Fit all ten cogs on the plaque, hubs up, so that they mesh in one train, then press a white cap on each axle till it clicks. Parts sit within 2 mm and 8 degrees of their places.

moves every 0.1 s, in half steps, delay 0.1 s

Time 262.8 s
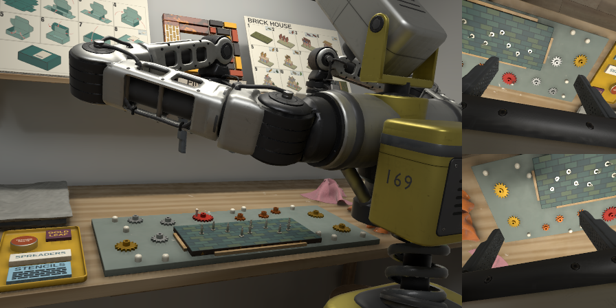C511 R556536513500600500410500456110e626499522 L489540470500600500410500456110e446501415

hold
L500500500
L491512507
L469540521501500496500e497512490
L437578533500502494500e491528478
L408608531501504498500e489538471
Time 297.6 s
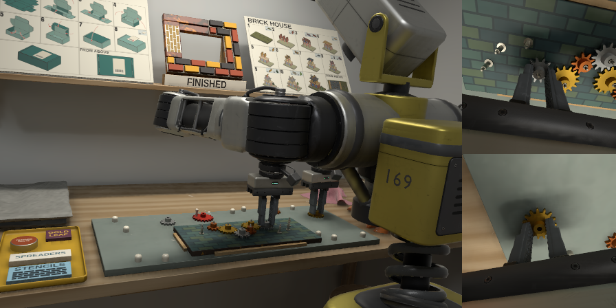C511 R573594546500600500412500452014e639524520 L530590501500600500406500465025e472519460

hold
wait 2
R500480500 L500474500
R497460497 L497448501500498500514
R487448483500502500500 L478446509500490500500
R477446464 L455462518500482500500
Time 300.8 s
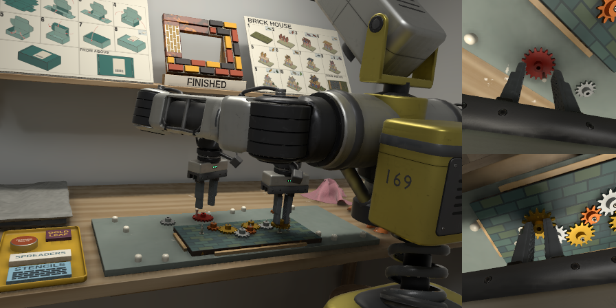C511 R538586495500600500407500464014e604523522 L489587518500600500435499424038e463518452

hold
R500508500 L502516501500500500486
R500516500 L502534501
R500516500 L500536500
R500510500 L500524500
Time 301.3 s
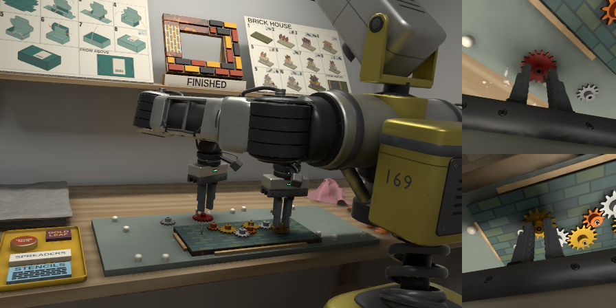C511 R538588494500600500407500464014e604524522 L489590518500600499435499424024e464520452

R500506500 L500512500
L500504500
hold
R500500500500500500510 L500500500500500500476
hold
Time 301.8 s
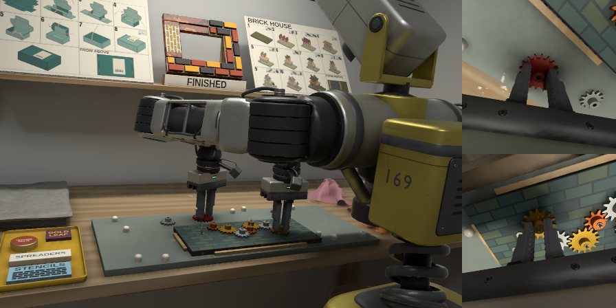C511 R538590494500600500407500464016e604525522 L489594518499600500435499424024e464521452

hold
hold
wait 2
R500472500 L500480500
R501448504500500500514 L501460496
R502448520 L500446481500506500500
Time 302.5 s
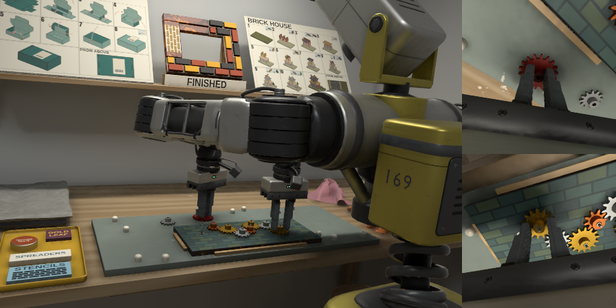C511 R538588495500600500407500464024e604523522 L489593518499600500435499424015e464521452

R502462541500502500500 L501448462500512500500
R504480567500506500500 L500454441501516498500
R508494586500506500500e516496502 L502466422498518499500e457474442
R510500593500506500500e528494504 L501482413498520499500e458482438
R508502596500506500500e521500501 L502494411498520499500e463490436
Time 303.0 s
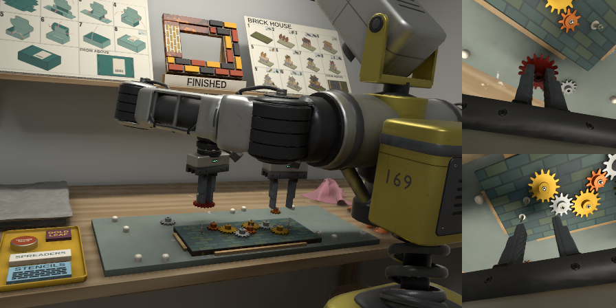C511 R539579511500600500406500467038e611518524 L489579503500600500425500433015e453513439

R508506598500504500500e513502500 L501500413498520499500e470496441
R508510596500504500500 L502502422500518500500e475496444
R508518592500506500500 L502508439500516500500
R507526583502506501500 L501512460498514499500
R505532563502504501500 L498518480498510499500
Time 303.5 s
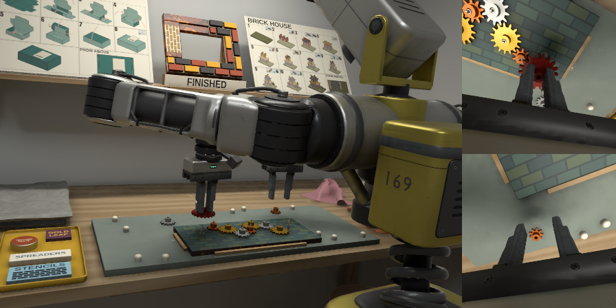C511 R541581534500600499404500471038e612520524 L490579484500600501416500446015e447512426

R504530544500504500500 L498520493
R501518522 L501514498
R500506506
hold
hold
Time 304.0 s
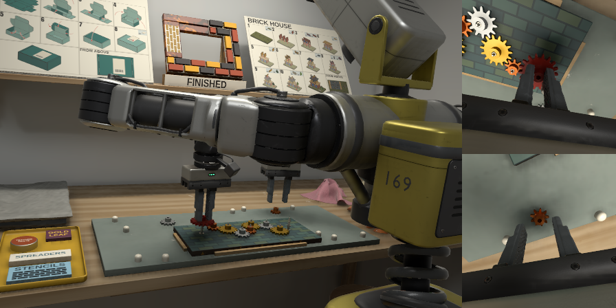C511 R542587545500600499403500474038e610523523 L489583481500600500414500450015e447514425

L501504503500492500500
L501508503500484500500
L500516500
L501520498
L501514498
